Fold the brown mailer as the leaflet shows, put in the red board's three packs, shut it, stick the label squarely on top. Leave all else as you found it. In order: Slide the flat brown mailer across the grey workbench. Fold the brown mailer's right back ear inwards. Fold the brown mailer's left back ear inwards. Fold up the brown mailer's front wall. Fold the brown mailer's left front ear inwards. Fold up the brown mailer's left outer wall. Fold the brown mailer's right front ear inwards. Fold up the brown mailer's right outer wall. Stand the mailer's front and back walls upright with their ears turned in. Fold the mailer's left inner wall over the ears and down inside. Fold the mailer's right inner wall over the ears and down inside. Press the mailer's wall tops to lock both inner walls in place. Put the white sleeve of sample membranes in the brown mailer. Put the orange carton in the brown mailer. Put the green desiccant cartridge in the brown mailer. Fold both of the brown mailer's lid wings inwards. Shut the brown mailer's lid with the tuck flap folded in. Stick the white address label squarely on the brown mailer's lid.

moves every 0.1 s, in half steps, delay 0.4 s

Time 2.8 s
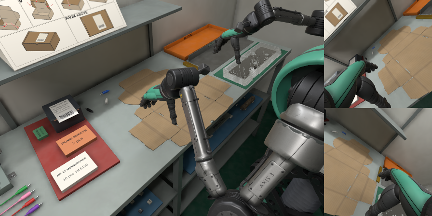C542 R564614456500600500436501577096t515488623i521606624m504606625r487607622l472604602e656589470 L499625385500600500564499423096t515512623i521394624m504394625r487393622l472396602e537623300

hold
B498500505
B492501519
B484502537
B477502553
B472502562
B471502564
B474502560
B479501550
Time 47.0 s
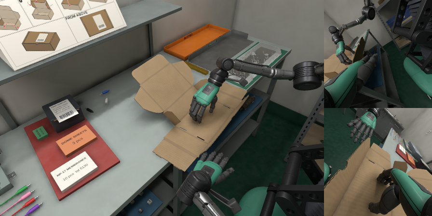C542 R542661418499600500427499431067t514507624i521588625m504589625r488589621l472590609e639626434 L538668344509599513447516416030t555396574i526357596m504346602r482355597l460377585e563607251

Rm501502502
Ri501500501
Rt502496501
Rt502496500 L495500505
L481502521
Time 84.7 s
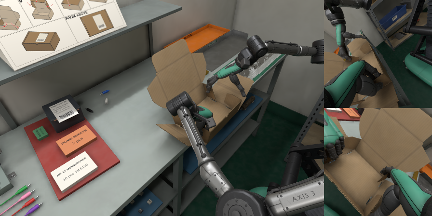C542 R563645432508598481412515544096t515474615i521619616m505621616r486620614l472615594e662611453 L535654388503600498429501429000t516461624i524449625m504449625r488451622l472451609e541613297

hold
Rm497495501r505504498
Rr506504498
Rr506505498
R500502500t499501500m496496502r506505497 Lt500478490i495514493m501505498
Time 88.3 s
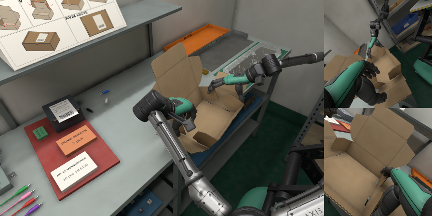C542 R563650431481598494412486545096t515474615i521619616m503619617r488621613l472615594e675610451 L514629372513598516440520423056t515489624i521417625m504418625r487417622l472415609e538606283

L485588496517500489500
Rm500500501 L500560500509500495500
Rr501498501
hold
hold
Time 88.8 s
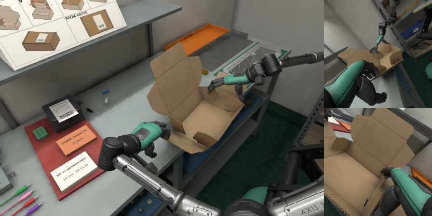C542 R563651431481598494412486545096t515474615i521619616m503619617r488621613l472615594e675610451 L496644364525590535447543426056t515489624i521417625m504418625r487417622l472415609e539608289

R500486500 L500482498t500496500i500503500m500503500r500503500l500502500
R500470500m499498500 L497464496i500502500m500501500r500504500l500504500
R500454500 L501448496t501486499i500507500m500503500e493486479
R500444500 L508438497t500499500i500501500m500501500
R500430500 L526424500t500491499i500506499m500504499
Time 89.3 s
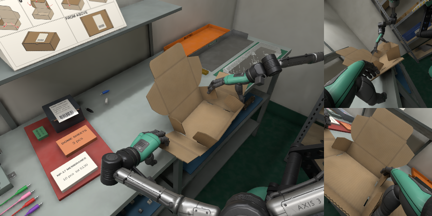C542 R564651431481598494412486545096t515474615i521619616m504620617r488620613l472615594e675610451 L496651364527588538449547428056t515489624i521417625m504418625r487417622l472415609e539610292

R500426502500498498500m500501499r500501500 L547418505499498504500t500504501i499500500m500501500
R500442514495486493500 L566438509494492513500i500499500m500501500
R501464524488474488500r500501500 L578466509489486524500
R500474530484470484500m500501500r500501499 L582488510488484528500
R499476533484468484500r500501499 L580500510488484530500
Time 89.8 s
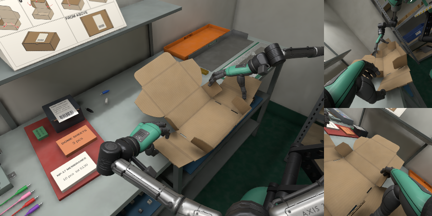C542 R564638431482598494412486545096t515474615i521619616m504618617r488619614l472615594e673608454 L498637364527589538448547428043t515480624i521423625m504422625r487421622l472419609e539608286

R495476535484468484500 L578504511488484530500e523472436
R495478533484468484500 L578506511488486528500
R492480531484468484500 L583512514488486528500
R491480534484468484500 L586518522488486526500
R489482534484468484500 L584534534492490517500
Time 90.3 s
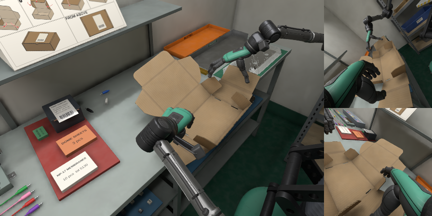C542 R564628436495598481403500526096t515474615i521619616m504620617r488620613l472615594e670600459 L516629366503595531450528418046t515483625i521422625m504422625r487421622l472420609e547606266

R487486536486468484500 L573542542497494510500
R483494537486468484500 L543532530
R479504537486468484500 L514512512
R473536536488476488500
R470562533493484493500
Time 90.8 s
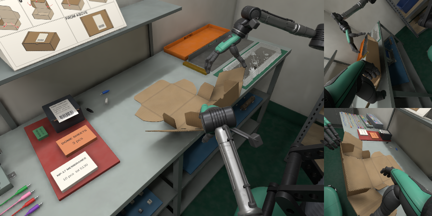C542 R563622445517593469401516495096t515474615i521619616m504620617r488620613l472615594e658599461 L537634370477596519457507410046t515483625i521422625m504422625r487421622l472420609e549603260

R481550521
R493520509
hold
hold
hold
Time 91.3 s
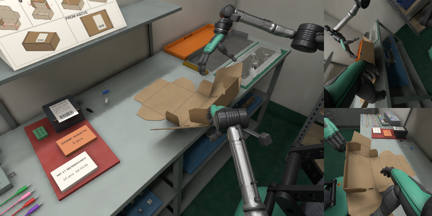C542 R557628454536586464409525469096t515474615i521619616m504620617r488620613l472615594e639598458 L543638374475595518457506410046t515483625i521422625m504422625r487421622l472420609e550607263

hold
R500498500
R498498498
hold
hold
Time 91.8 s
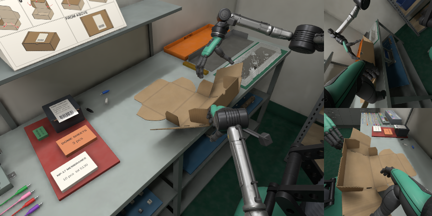C542 R556631455536586465409525468096t515474615i521619616m504620617r488620613l472615594e638599458 L543638374475595518457506410046t515483625i521422625m504422625r487421622l472420609e550607263

hold
L503478490500500498500
L503458481497502496500
R502498500 L497446492490502487500
L490446512482504476500
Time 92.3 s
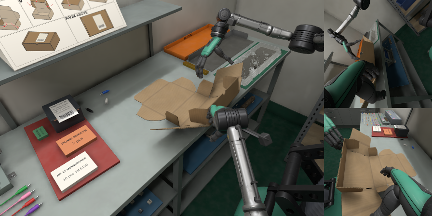C542 R556631455536586465409525468096t515474615i521619616m504620617r488620613l472615594e638599458 L542638374475595518457506410046t515483625i521422625m504422625r487421622l472420609e550607263

L486448526478504471500
L487454532478506471500
L487456532478506471500
L485458533478506471500
L476464542478504473500
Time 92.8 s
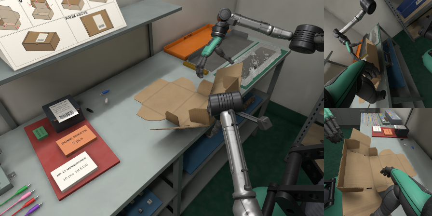C542 R556630455536586465409525468096t515474615i521619616m504620617r488620613l472615594e638599458 L542627373487599511456504410046t515483625i521422625m504422625r487421622l472420609e546605267

L464476556480504477500
L449500566488502486500
L445520567
L464520542
L486510514
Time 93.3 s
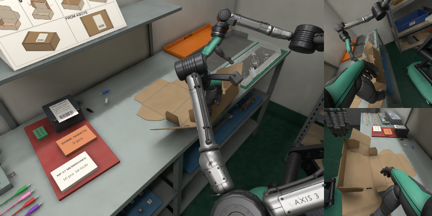C542 R556630455536586465409525468096t515474615i521619616m504620617r488620613l472615594e638599458 L538616383513599490452497413046t515483625i521422625m504422625r487421622l472420609e535604292

hold
L500500498502500502500
hold
L500502500t500497499i500503500m500503500r500503500l500502500
L502518498t500495499i500505500m500505500r500505500l500504500
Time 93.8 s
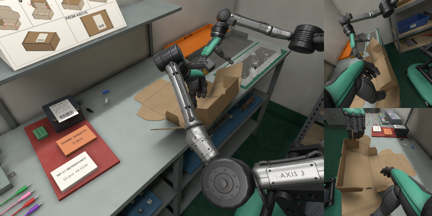C542 R556631455536586465409525468096t515474615i521619616m504620617r488620613l472615594e638599458 L529619394517597486451496413046t515483625i521422625m504422625r487421622l472420609e533601308

L505534495t500495500m500505500r500505500
L507542493i500504500m500505500r500506500l500504500
L507542495500500498500t500497500i500504500m500505500r500506500l500504500
L507542495t499496500i500504500m500505500r500506500l500504500
L506540497t499496500i500504500m500505500r500506500l500504500
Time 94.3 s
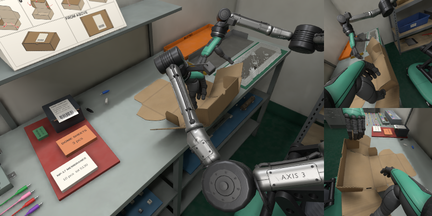C542 R556631455536586465409525468096t515474615i521619616m504620617r488620613l472615594e638599458 L529621393517598486451496413039t515480624i521426625m504426625r487425622l472423609e534602307

L504524497t500496500i500504500m500505500r500506500l500505500
L502508498t500496500i500504500m500505500r500506500l500505500
Lt500496500i500504500m500505500r500506500l500505500
Lt500496500i500504500m500505500r500506500l500506500
Lt500496500i500504500m500505500r500506500l500506500
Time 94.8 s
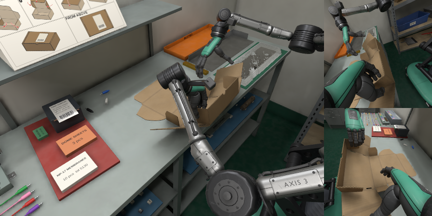C542 R556631455536586465409525468096t515474615i521619616m504620617r488620613l472615594e638599458 L531632392518597486450497413027t515474624i521432625m504434625r487434622l472429609e536607304

Lt500495500i500504500m500505500r500506500l500506500
Lt500495500i500504500m500505500r500506499l501506500
Lt500495500i500505500m500505500l501506500
Lt500495500i500505500m500505500r500502500l500506500
L502502498t500499500i500505500
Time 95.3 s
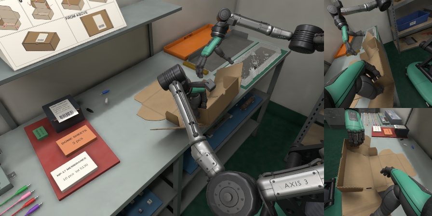C542 R556631455536586465409525468096t515474615i521619616m504620617r488620613l472615594e638599458 L531633392518597486451497413013t515468624i521438625m504442625r487444622l472438610e536607304

L509508493505502505500i500505500
L516518488510502513500t500498499l500502500
L518524487512506516500t501486496i499505498m501503499r501502499l500504500
L516528488512510514500t502475490i499509495m501506497r501503498
L515528490512514512500t503468485i499513493m501509495r501504498
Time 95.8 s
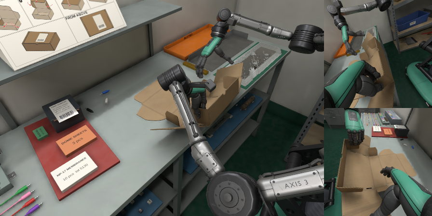C542 R556631455536586465409525468096t515474615i521619616m504620617r488620613l472615594e638599458 L531633392517598487450497413003t515464625i521445625m504448626r487449622l472446610e536607304

L513530492512518512500t503471486i499515492
L512530496510522513500m500510495r500502499
L510532497508524511500t502473487i499517492
L508532499507524509500
L504532499505522507500
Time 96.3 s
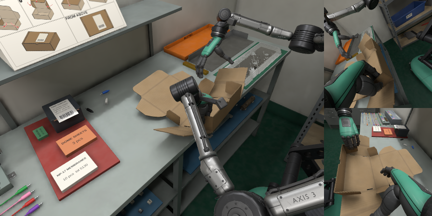C542 R556631455536586465409525468096t515474615i521619616m504620617r488620613l472615594e638599458 L535640389504600497443500418000t516460624i521447625m505449625r488451621l472450610e539611295

L502526500503516504500i495515493
L500524500502508502500
L498520502500504500500
L496520503498502498500
L491518505493496491500t500474487i499517492
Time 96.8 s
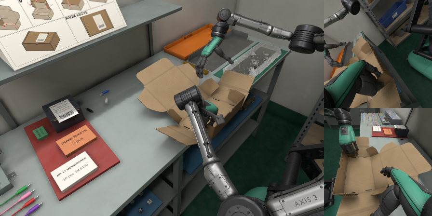C542 R556631455536586465409525468096t515474615i521619616m504620617r488620613l472615594e638599458 L537648389495600504428499431000t518460624i525447625m503450625r488451620l472451610e541613294

L489514508488494486500
L492510503488496490500
Lt498473487i496517492r500501500
L498510498498498498500
hold
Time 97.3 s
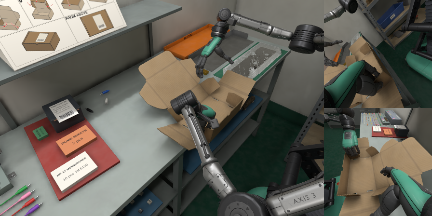C542 R556630455536586465409525468096t515474615i521619616m504620617r488620613l472615594e638599458 L536653390499600501427500432000t518459624i523446625m503450625r488452620l472451610e542614296

hold
L500508498m502509495r501502499
R503500506498500498500
R520506529490502499500
R538514551482502501500
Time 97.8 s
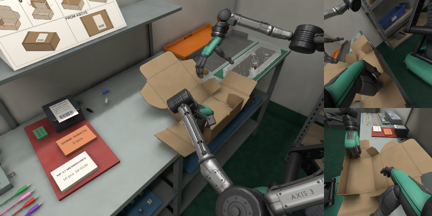C542 R556630455536586465409525468096t515474615i521619616m504620617r488620613l472615594e638599458 L535653390502600498428501431000t518460624i524447625m503450625r488452620l472451610e541614299

R542526552480502501500 Lt497473487i496518491
R532534538484502502500
R521538517 Li498517492
R512536500
R509528493
R508516489502502498500 Lt497474488r500502499
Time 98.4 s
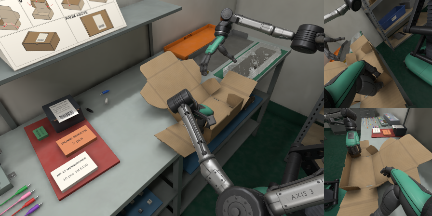C542 R563633463535582455408522467096t515474615i521619616m504620617r488620613l472615594e641599458 L535653390502600498428500431000t517460624i522447625m503450625r488452620l472451610e541614299

R505508477504514497500
R499504466506528497500r500498502e553510504
R496502460505536495500r500497502
R496502458505536495500m499499501r500496502
R494502456505536495500r500495502
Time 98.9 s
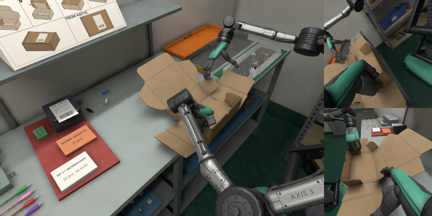C542 R566640464534581452407520468096t515474615i521619616m504620617r488622612l472615594e645602458 L535653390503600498428501431000t517459624i520447625m503450625r488452620l472451610e541614299

R493502454507534493500r500494503
R495502454516526488500
R501502453524518482500m499499500r500494504 Lt496474488r500503498
R503502453527512480500m499498500r500492504
R506504455529508478500
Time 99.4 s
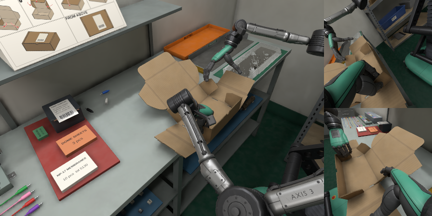C542 R565640455519584449402521498096t516474615i521619616m504620617r487623612l472615594e659604458 L535653390503600498428501431000t516459624i520447625m503450625r488452620l472451610e541614299

R506508455527508480500r500490505
R508512456524512482500r501490505 Lt495474487m502510495r501503499
R510518458515516492500r501490505
R510524460508518499500r501489505
R513528464505520503500
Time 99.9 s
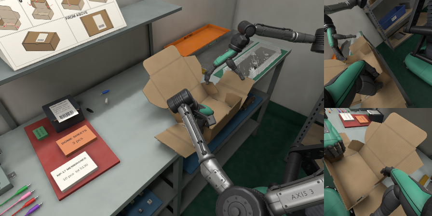C542 R564639444520592466407529521096t516474615i521619616m504620617r487624611l472615594e660602459 L535653390502600498428501431000t516459624i520447625m503450625r488453620l472451610e541614299

R513530466503520506500m499500500
R510532472502516512500r498494504
R509534480504510516500m500501500r497497503 Lt494475488m503511494r501504498
R508534489509506521500m501501500r497500501
R507538493512502525500r496500501
